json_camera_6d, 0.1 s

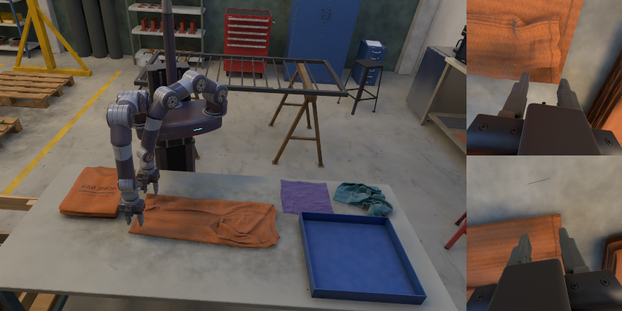R -434 293 1383, -5 81 58, -99 -9 5, 44. L -412 175 1558, -5 81 58, -99 -10 6, 45. Base. Camera 1952, 5 -81 -58
{"right": {"position": [-0.434, 0.293, 1.383], "rotation": [-0.091, 0.579, -0.810, -0.995, -0.090, 0.047], "gripper": 0.044}, "left": {"position": [-0.412, 0.175, 1.558], "rotation": [-0.102, 0.575, -0.812, -0.994, -0.096, 0.057], "gripper": 0.045}, "base": [0.000, 0.000, 0.000]}

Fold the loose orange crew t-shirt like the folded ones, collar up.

{"right": {"position": [-0.435, 0.296, 1.385], "rotation": [-0.090, 0.579, -0.810, -0.995, -0.090, 0.045], "gripper": 0.044}, "left": {"position": [-0.411, 0.177, 1.559], "rotation": [-0.102, 0.575, -0.812, -0.994, -0.096, 0.057], "gripper": 0.045}, "base": [0.000, 0.000, 0.000]}
